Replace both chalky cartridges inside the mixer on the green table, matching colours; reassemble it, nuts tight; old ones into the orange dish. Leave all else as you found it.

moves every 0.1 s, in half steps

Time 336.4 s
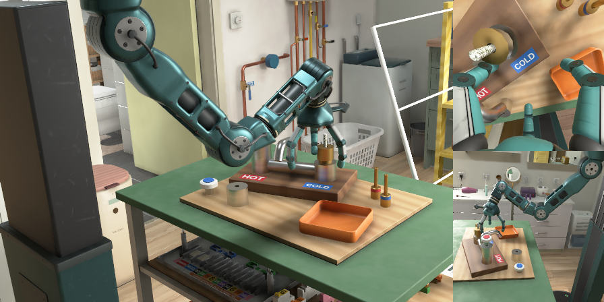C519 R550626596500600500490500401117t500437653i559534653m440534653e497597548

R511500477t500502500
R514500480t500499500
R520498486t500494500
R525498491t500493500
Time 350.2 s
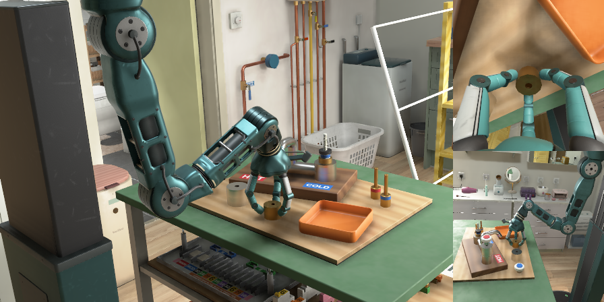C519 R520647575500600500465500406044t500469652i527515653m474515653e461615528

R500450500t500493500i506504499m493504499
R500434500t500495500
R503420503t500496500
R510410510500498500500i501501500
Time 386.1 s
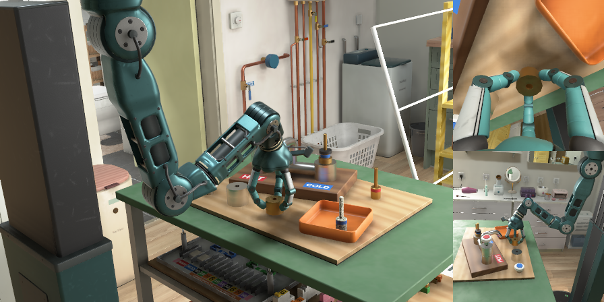C519 R522644576500600500466500406039t500473652i525515652m476514652e463615529

R544444515500476500500
R561436523500468500500
R572434529500464500500
R578430534500462500500
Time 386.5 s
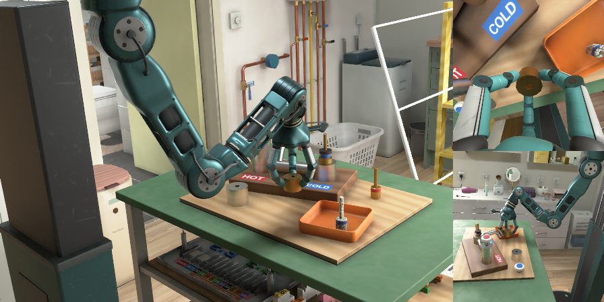C519 R535631581500600500489500401039t500473652i525515652m476514652e480609537

R575430540500462500500
R568428550500462500500
R560428559500462500500
R550428566500460500500
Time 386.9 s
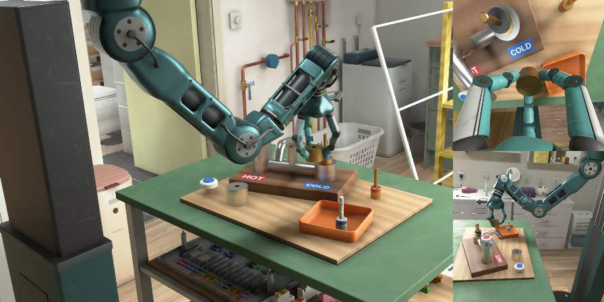C519 R549616592500600500518500402039t500473652i525515652m476514652e500595547

R542430574500460500500
R533436577501462499500
R529444576501466499500
R525464566501472499500
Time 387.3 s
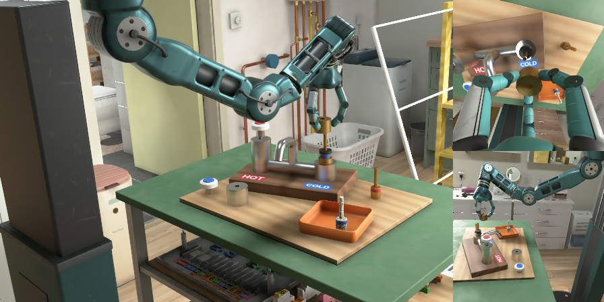C519 R557603608500600500543500410039t500473652i525514652m476514652e512576559

R520488554500478500500
R512510531500488500500
R504518513i483492493m516492493
R500516500i483492493m516492493
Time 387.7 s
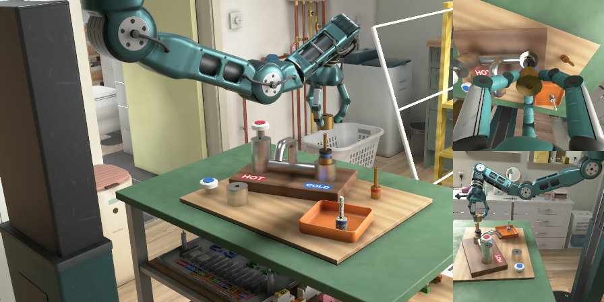C519 R559605614500600500550500413039t500473652i525514652m476514652e515567564

Ri483492493m516492493
Ri483492493m516492493
Ri483492493m516492493
R500502500i483492493m516493493
R500516500i483492493m516493493
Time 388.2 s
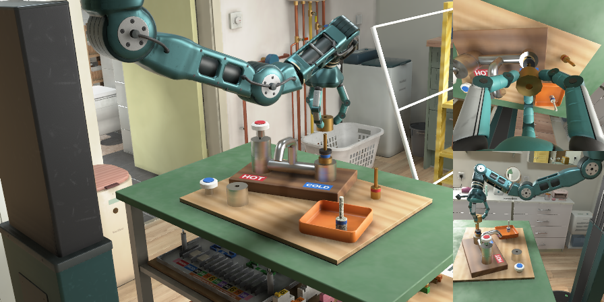C519 R559606614500600500550500413039t500473652i525514652m476514652e515568564

R500532500i483492493m516493493
R499538501i483492493m516493493
R499534501i483492493m516493493
R500528500i483492493m516493493
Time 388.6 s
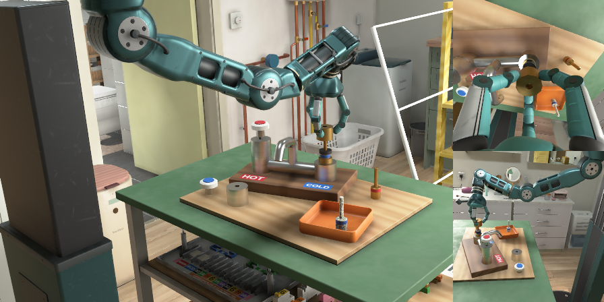C519 R559612614500600500550500413039t500473652i525514652m476514652e513570563

R499522499i483492493m516493493
R499516499i483492493m516493493
R500512500i483492493m516493493
R500506500i483492493m516493493
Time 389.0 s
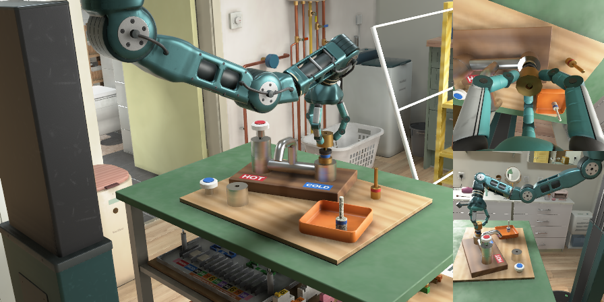C519 R558617614500600500550500413039t500473652i525514652m476514652e513571563

Ri483492493m516493493
Ri483492493m516493493
Ri483492493m516493493
R500502500i483492493m516493493
R500514500i483493493m516493493
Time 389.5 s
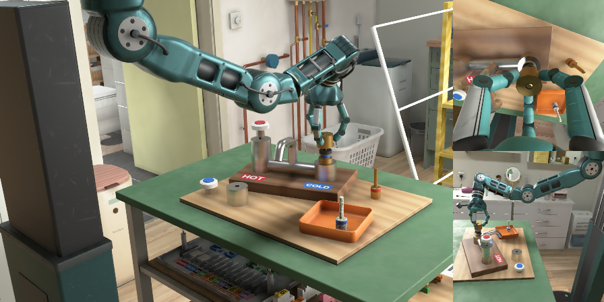C519 R558617614500600500550500413039t500473652i525514652m476514652e513572563

R500528500i483493493m516494493
R503534500i483493493m516494493
R503532500i483493493m516494493
R503526500i483493493m516494494
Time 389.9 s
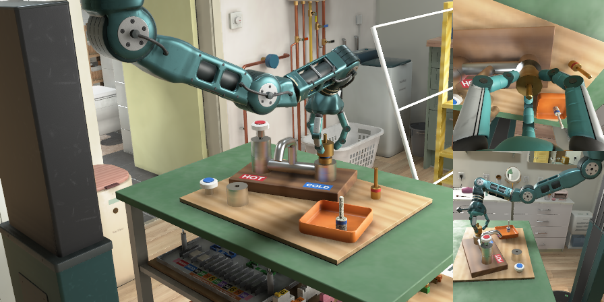C519 R559624614500600500550500413039t500473652i525515652m476514652e513572563

R500518500t500514495i483493493m516494494
R500508500i483493493m516494494
Ri483493493m517494493
Ri483493493m517494493
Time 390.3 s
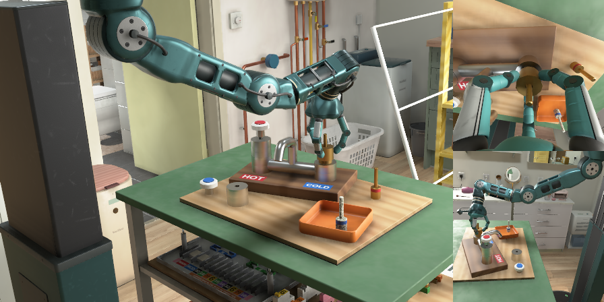C519 R559626614500600500550500413039t500473652i525514652m476514652e512572563

Ri483493493m517494493
R500504500500504500500i483493493m517494493
R500504500500532500500i483493493m517494493
R500504500500562500500i483493493m517494493
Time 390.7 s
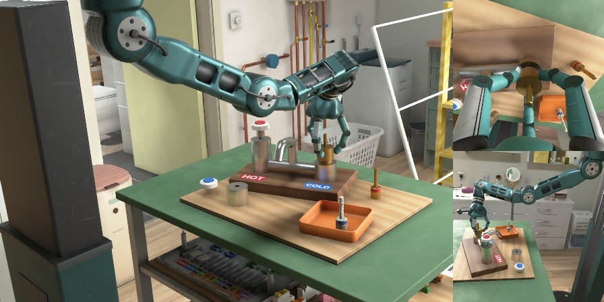C519 R559626614500600500547500412039t500473652i525514652m476514652e511575562

R500504500500576500500i483493494m517494494
R500504500500580500500i483493494m517494494
R500504500500582500500i483493493m517494493
R500504500500580500500i483493493m517494493
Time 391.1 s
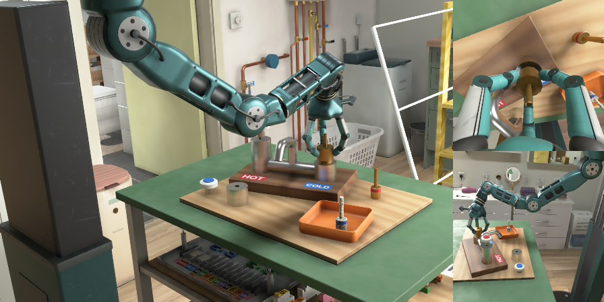C519 R559626614500600500487500401039t500473652i525514652m476514652e504585560

R500504500500580500500i483493493m517494493
R500504500500576500500i483494493m517494493
R500502500500548500500i483494493m517494493
Ri483494493m517495493
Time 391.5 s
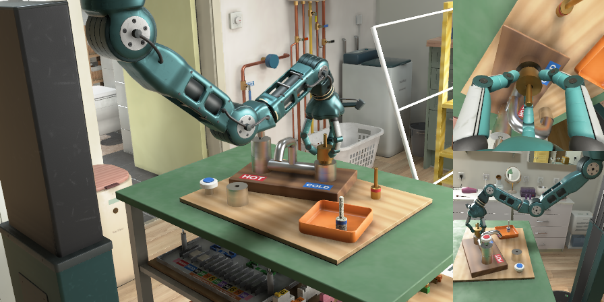C519 R559626614500600501443501418039t500473652i525514652m476514652e499589560

Ri483494493m517495493
Ri483494494m517495494
R500502500499502501500t500511496i487495495m513496495
R500500500t500504499i495498499m504499499
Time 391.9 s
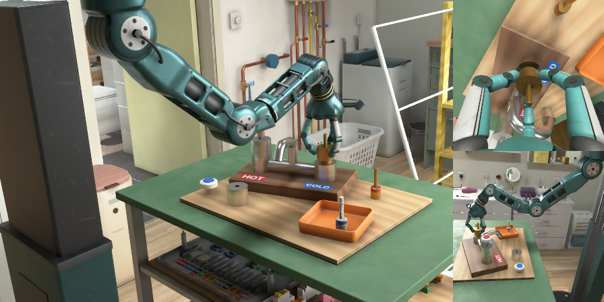C519 R559626614500600500441500419039t500473652i525514652m476514652e499589561

R501498499t500499500i501500500m499500500
Rt500499500
Rt500498500i501501500m499501500
R499500499500498500500t500498500i502501500m498501500
R500500500500496500500t500494500i505503500m495503500
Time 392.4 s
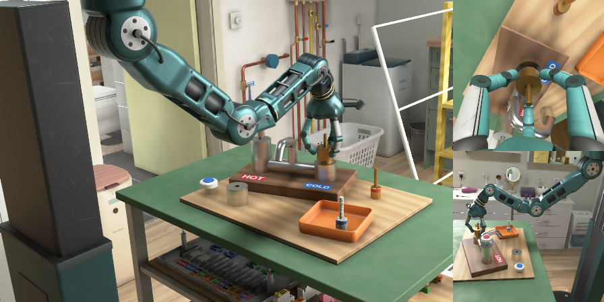C519 R559626614500600500442500419045t500470653i527516652m474515652e499589561

R500500500500492500500t500489500i510506500m491505500
R500498500501488499500t500485500i514508500m487507500
R500498497500486500500t500483500i515509500m485509500
R499500496500484500500t500483500i516509500m484509500
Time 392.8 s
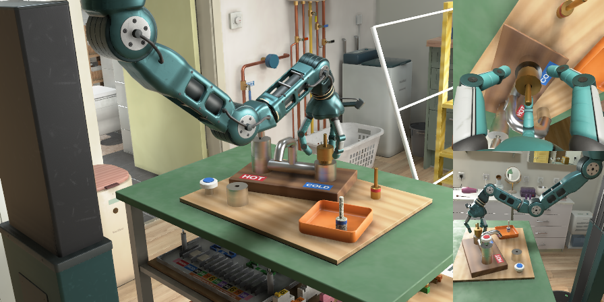C519 R559626613500600500448500415076t500453653i541524652m461523653e500589560

R499500496500486500500t500483500i516509500m484509500
R497500494500486500500t500483500i516509500m484509500
R497500494500486500500i509505500
R499500493500486500500
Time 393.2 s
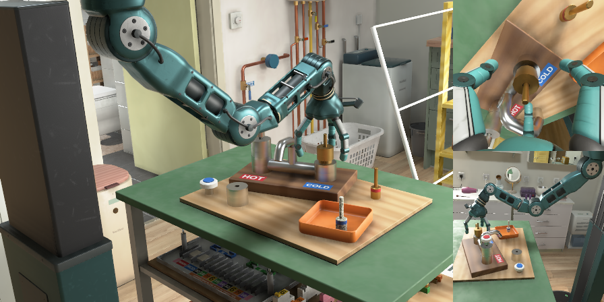C519 R558626612500600500457500410119t500432653i559534653m442534653e500589559

R499500493500486500500
R499500493500486500500
R497500494500486500500
R499500493500486500500
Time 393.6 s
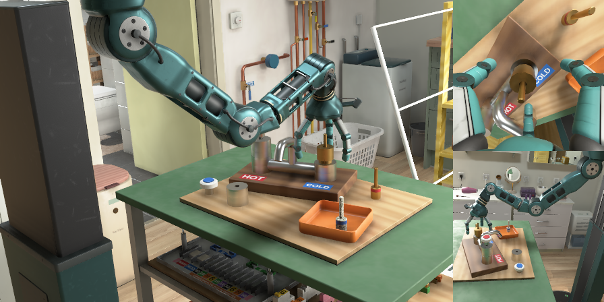C519 R558626611500600500466500406121t500431653i559534653m440535653e501589558

R499500493500486500500
R501500493500486500500
R501500493500486500500
R501500493500486500500
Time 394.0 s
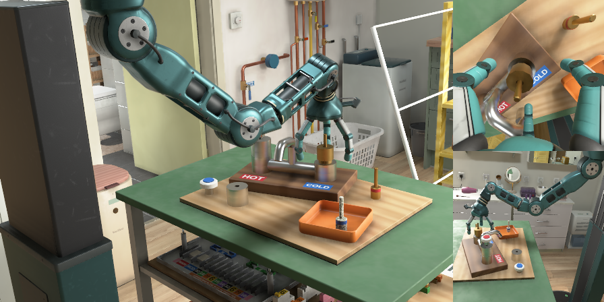C519 R558626609500600500477500403121t500431653i559534653m440535653e502589557

R500500494500486500500
R501498493500486500500
R501500493500488500500
R501500493500490500500
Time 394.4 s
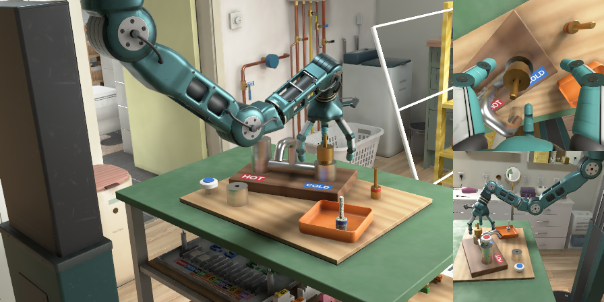C519 R558626608501600500487500401121t500431653i559534653m440535653e503588556

R500500494
R500500494499498501500
R499500496
hold
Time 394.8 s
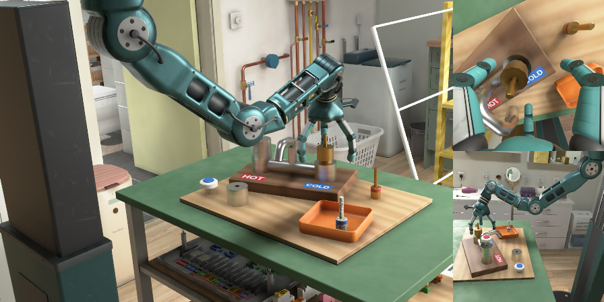C519 R558626607500600500489500401121t500431653i559534653m440535653e503588556

hold
hold
R510500470
R519500446
R522500446
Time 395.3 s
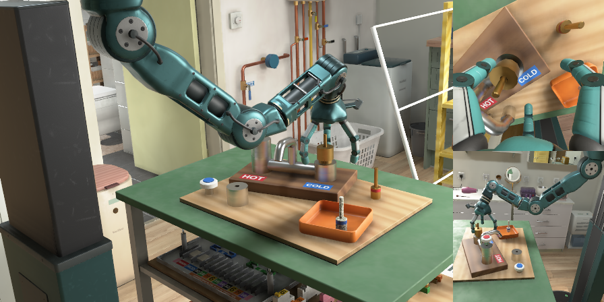C519 R560626602500600500489500401124t500427652i559534653m440535653e504589553

R522500460500500500500
R514500466t500510501
R502498466t500512502
R493498470t500511501
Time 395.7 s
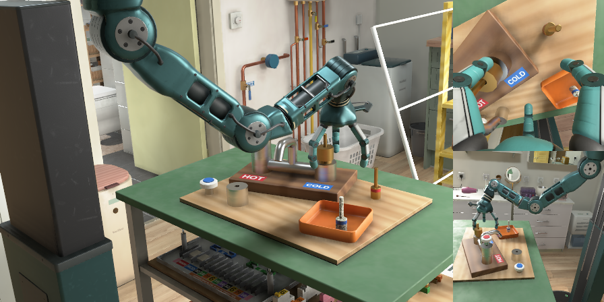C519 R564626595500600500489500401123t500428652i559534653m440535653e505590549

R486500475t500508501
R480502483
R477502489t500499500
R475500497t500496500
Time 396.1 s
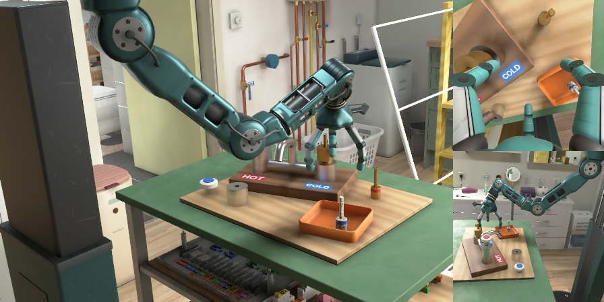C519 R560626590500600500489500401117t500436653i559534653m440535653e503593547

R470500502
R466500512t500494499
R466500520t500493499
R471500527t500491499
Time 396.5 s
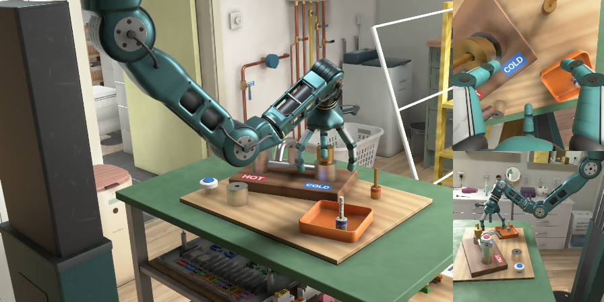C519 R554626591500600500489500401117t500438653i559534653m440535653e499596547

R478502534t500489499
R489502537t500487498
R499500535t500487498
R509500531t500489498
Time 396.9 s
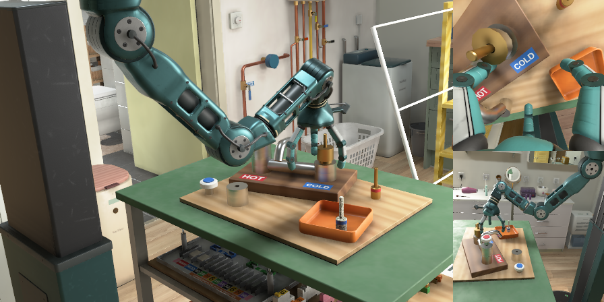C519 R550626597500600500490500400122t500430652i559534653m440535653e497596549

R514498525
R519498518t500497499
R521500513t500504501
R526500505t500507501
